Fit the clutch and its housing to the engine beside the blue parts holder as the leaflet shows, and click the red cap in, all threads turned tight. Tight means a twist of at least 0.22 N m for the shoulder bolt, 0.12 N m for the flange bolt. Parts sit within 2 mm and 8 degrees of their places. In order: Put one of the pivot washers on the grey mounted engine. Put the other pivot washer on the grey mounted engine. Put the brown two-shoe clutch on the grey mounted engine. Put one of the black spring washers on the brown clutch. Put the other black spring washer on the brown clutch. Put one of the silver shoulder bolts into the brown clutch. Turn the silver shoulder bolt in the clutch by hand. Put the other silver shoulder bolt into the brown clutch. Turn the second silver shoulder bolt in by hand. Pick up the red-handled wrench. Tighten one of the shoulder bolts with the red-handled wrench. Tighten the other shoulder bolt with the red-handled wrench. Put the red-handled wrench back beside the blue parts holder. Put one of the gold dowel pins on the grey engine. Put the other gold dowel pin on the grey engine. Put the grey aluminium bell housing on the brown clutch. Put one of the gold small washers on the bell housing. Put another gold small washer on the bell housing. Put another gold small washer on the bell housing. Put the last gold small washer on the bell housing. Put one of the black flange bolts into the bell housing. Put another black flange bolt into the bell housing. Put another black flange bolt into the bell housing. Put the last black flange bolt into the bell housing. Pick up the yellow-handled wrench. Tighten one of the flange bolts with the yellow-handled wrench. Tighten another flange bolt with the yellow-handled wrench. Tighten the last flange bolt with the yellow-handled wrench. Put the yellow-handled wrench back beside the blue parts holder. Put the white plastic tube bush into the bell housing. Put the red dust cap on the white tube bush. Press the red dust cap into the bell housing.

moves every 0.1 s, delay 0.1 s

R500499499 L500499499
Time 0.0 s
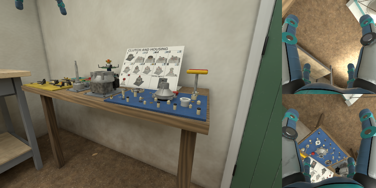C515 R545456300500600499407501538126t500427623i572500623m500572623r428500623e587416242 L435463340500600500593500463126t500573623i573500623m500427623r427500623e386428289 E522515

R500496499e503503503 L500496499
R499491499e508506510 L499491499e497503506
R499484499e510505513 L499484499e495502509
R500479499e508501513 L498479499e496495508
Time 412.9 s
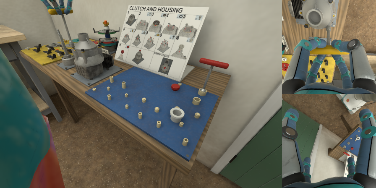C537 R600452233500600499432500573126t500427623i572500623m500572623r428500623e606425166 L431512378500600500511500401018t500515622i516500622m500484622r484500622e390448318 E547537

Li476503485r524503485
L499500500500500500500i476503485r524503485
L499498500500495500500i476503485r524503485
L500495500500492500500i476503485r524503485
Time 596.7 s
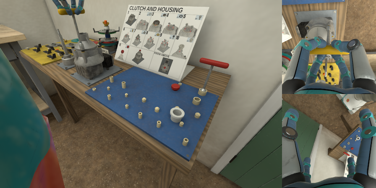C537 R600452233500600499432500573126t500427623i572500623m500572623r428500623e606425166 L446512366500600500519500402018t500515622i516500622m500483622r484500622e392443318 E547537

L500498500500443499500t498483490i482506490m492520489r524505485
L499498500501443499500t498483490i482506490m492520489r524505485
L499498499501442499500t498483490i482506490m492520489r524505485
L499498499501442499500t498483490i482506490m492520489r524505485e499502500
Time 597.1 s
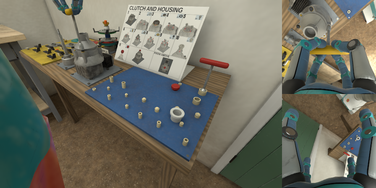C537 R600452233500600499432501573126t500427623i572500623m500572623r428500623e606425166 L446512366500600500586500449018t500515622i516500622m500483622r484500622e393443318 E547537

L500499500501443499500t498483490i482506490m492520489r524505485
L500499500501443499500t498483490i482506490m492520489r524505485
L499499499500442500500t498483490i482506490m492520489r524505485
L499498499500442500500t498483490i482506490m492520489r524505485
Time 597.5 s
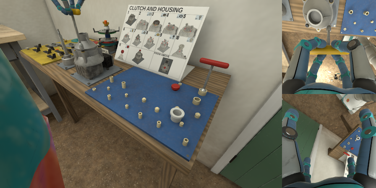C537 R600452233500600499432501573126t500427623i572500623m500572623r428500623e606425166 L446512366500600500595500531018t500515622i516500622m500483622r484500622e392443318 E547537

L500498500501443499500t498483490i482506490m492520489r524505485
L500498500501443499500t498483490i482506490m492520489r524505485
L499498499500442499500t498483490i482506490m492520489r524505485
L499499499500442500500t498483490i482506490m492520489r524505485
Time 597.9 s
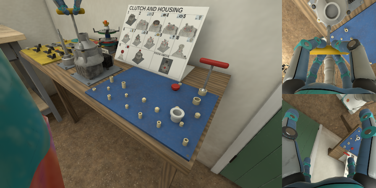C537 R600452233500600499432500573126t500427623i572500623m500572623r428500623e606425166 L446512366500600500540500592018t500515622i516500622m500483622r484500622e393442317 E547537

L500499500501443500500t498483490i482506490m492520489r524505485
L500499500501443500500t498483490i482506490m492520489r524505485e499502501
L499498500501442499500t498483490i482506490m492520489r524505485
L500498499501442499500t498483490i482506490m492520489r524505485
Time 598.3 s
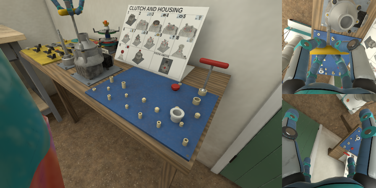C537 R600452233500600499432500573126t500427623i572500623m500572623r428500623e606425166 L445512366500600500457500590018t500515622i516500622m500483622r484500622e393442318 E547537

L499499499500443499500t498483490i482506490m492520489r524505485
L500498500500443499500t498483490i482506490m492520489r524505485
L499498500500445500500t498483490i482506490m492520489r524505485
L500498499500455500500t498483490i482506490m492520489r524505485
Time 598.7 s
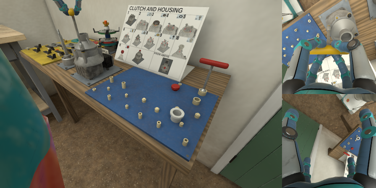C537 R600452233500600499432501573126t500427623i572500623m500572623r428500623e606425166 L445512366500600500404500528018t500515622i516500622m500483622r484500622e393442317 E547537

L500499499501467500500t498483490i482506490m492520489r524505485
L500499500501482499500t498483490i482506490m492520489r524505485
L499499500500493499500t498483490i482506490m492520489r524505485
Lt498483490i482506490m492520489r524505485
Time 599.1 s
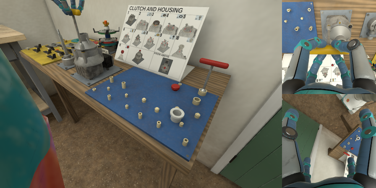C537 R600452233500600499432500573126t500427623i572500623m500572623r428500623e606425166 L445512366500600500401501487018t500515622i516500622m500483622r484500622e393441317 E547537

Lt498483490i482506490m492520489r524505485
Lt498483490i482506490m492520489r524505485
L499498499t498483490i482506490m492520489r524505485
Lt498483490i482506490m492520489r524505485
Lt498483490i482506490m492520489r524505485
L500499499500500501500t498483490i482506490m492520489r524505485
L500500499t498483490i482506490m492520489r524505485
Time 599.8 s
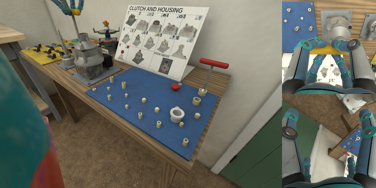C537 R600452233500600499432500573126t500427623i572500623m500572623r428500623e606425166 L445512366501600500401501487018t500515622i516500622m500483622r484500622e393441317 E547537

L499502499t498483490i482506490m492520489r524505485
L499503499t498483490i482506490m492520489r524505485
L499503499t498483490i482506490m492520489r524505485
Lt498483490i482506490m492520489r524505485
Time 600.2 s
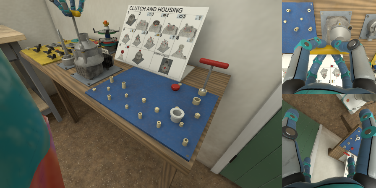C537 R600452233500600499432500573126t500427623i572500623m500572623r428500623e606425166 L445513366500600500401500487018t500515622i516500622m500483622r484500622e393441317 E547537

Lt498483490i482506490m492520489r524505485
L500500500t498483490i482506490m492520489r524505485
Lt498483490i482506490m492520489r524505485
L500500500500502500500t498483490i482506490m492520489r524505485
L499500499500511500500t498483490i482506490m492520489r524505485
L499499499500523500500t498483490i482506490m492520489r524505485
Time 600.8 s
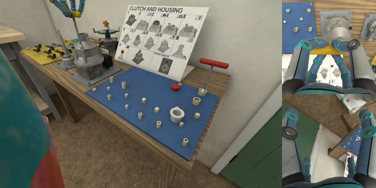C537 R600452233500600499432500573126t500427623i572500623m500572623r428500623e606425166 L445513366500600500401500488018t500515622i516500622m500483622r484500622e393441318 E547537

L500499500499537500500t498483490i482506490m492520489r524505485
L500499500499548501500t498483490i482506490m492520489r524505485
L500499499500554501500t498483490i482506490m492520489r524505485e499504501
L500499499500556500500t498483490i482506490m492520489r524505485
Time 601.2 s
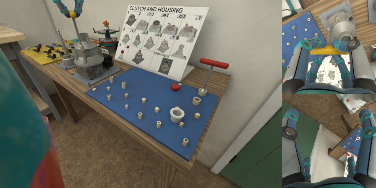C537 R600452233500600499432500573126t500427623i572500623m500572623r428500623e606425166 L445513366500600500407500537018t500515622i516500622m500483622r484500622e393442318 E547537

L500500499499556500500t498483490i482506490m492520489r524505485
L500500500499555501500t498483490i482506490m492520489r524505485
L500500500500555501500t498483490i482506490m492520489r524505485
L500500500500555500500t498483490i482506490m492520489r524505485
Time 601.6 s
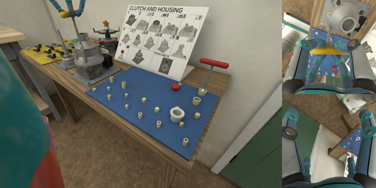C537 R600452233500600499432500573126t500427623i572500623m500572623r428500623e606425166 L446513366500600500464500593018t500515622i516500622m500483622r484500622e393442318 E547537

L499500499499555501500t498483490i482506490m492520489r524505485
L499500499499556501500t498483490i482506490m492520489r524505485
L499500499499556500500t498483490i482506490m492520489r524505485
L499500500499555500500t498483490i482506490m492520489r524505485
